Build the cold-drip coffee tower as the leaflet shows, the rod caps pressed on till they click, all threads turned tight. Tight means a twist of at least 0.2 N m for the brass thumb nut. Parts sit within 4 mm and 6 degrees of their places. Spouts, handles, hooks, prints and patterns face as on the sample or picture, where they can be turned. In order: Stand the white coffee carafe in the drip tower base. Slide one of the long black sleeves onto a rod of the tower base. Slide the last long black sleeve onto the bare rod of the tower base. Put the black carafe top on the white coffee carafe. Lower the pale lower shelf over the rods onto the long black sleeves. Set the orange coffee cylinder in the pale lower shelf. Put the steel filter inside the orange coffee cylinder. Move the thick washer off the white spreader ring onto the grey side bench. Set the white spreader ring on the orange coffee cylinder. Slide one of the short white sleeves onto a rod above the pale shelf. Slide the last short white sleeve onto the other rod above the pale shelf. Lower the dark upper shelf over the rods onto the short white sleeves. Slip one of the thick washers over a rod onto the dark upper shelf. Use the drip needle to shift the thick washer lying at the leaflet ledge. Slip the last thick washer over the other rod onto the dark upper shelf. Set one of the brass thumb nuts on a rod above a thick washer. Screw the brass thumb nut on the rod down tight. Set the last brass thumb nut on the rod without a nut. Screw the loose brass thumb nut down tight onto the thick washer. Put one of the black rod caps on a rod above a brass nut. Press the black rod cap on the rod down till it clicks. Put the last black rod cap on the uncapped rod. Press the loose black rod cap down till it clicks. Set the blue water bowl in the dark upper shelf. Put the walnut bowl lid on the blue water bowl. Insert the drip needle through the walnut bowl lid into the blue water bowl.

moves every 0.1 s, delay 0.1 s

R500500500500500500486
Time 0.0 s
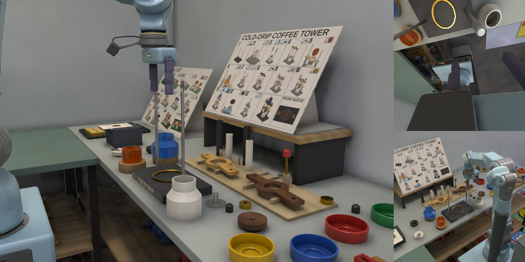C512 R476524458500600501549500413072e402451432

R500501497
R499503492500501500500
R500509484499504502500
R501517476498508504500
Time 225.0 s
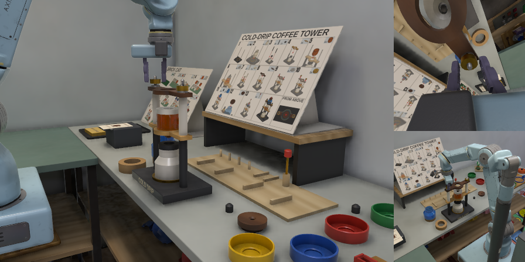C512 R476522494500600501403500477034e419442443

R496500506500446500500e505501496
R494500505500446500500e503500496
R493500503500447500500e502500495
R492500502500446500500e501500494
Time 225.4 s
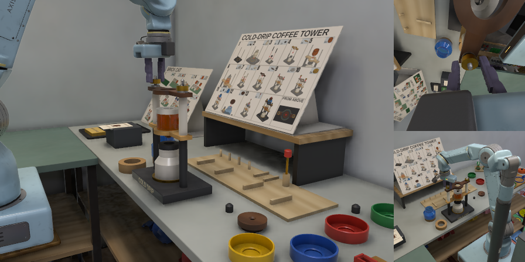C512 R474521497500600501457500409034e422442441

R492501501500447500500e500500494
R492500499500447499500e500499494
R493500498500448499500
R493500497500447500500
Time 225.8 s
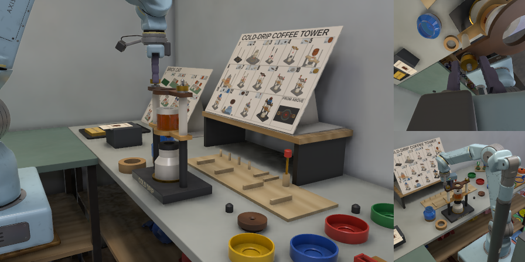C512 R471522497500600500535500406034e422442438

R495500495500449500500
R496500494500449500500
R496500493500450500500
R498500493500450500500
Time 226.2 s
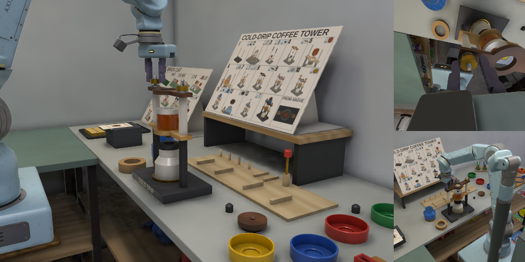C512 R469522495500600500586500450034e422442435

R499500493500449500500e504501489
R501500493500449500500e507502488
R502500492500449500500e507503487
R503500493500449500500e508503488
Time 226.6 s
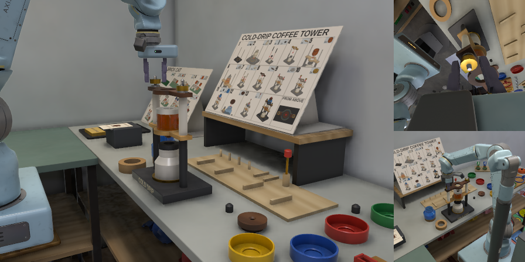C512 R469522492500600500595500532034e424442430

R505500494500447500500e511505487
R506500495500447500500e515506486
R507500496500447500500e517508486
R508500498500446500500e519510486
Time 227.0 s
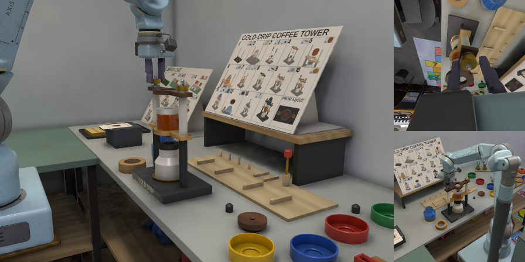C512 R470522489500600500552500585034e428444425

R507501500500452500500e519510489
R505500502500463500500e516509492
R502500503500478500500
hold
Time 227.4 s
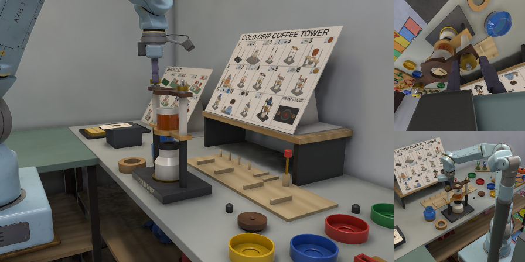C512 R473522489500600500485500599034e435448421

R500500501500498500500
hold
R500500501500501500485
hold
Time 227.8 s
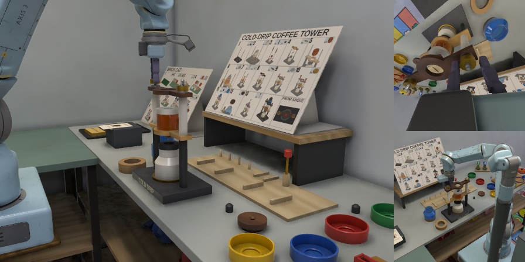C512 R473522489500600500477500597034e437449420

hold
hold
hold
R499500501500507500500
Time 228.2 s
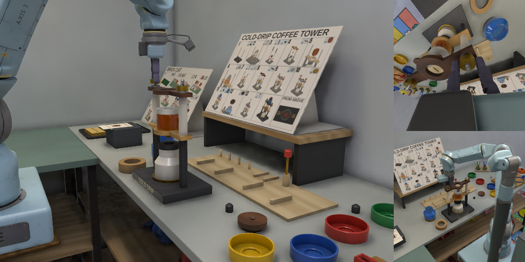C512 R473522490500600500477500597028e437449420

R498500501500518500500
R496501501501533500500
R494501502501546500500
R494500503500553500500
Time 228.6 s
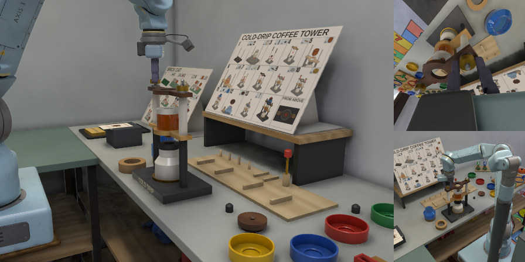C512 R472522489500600500513500599028e431446424

R494500504500553500500
R495500506500555500500
R496500506500554500500
R497500507500553500500e492497510
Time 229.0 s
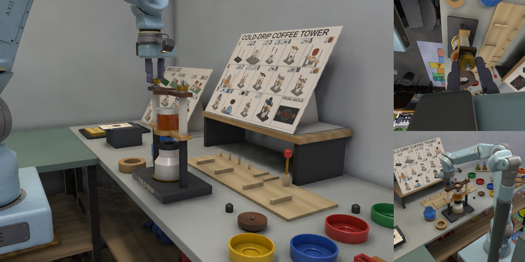C512 R470522491500600500580500559028e424443430

R499500507500552500500e495498509
R500500508500553500500e496498510
R501500508500553500500
R503500507500554500500
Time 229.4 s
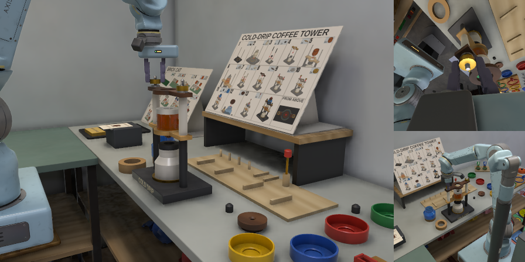C512 R469522493500600500599500485028e422442434

R504500506500552500500
R505501506500552499500
R506500505500552499500
R507500504500554500500
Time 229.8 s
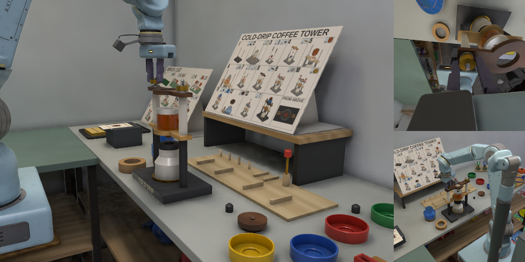C512 R470522496500600500559500419028e421442438

R507500502500553500500
R507500501500553499500e501501504
R507500500500554499500
R507500498500554500500
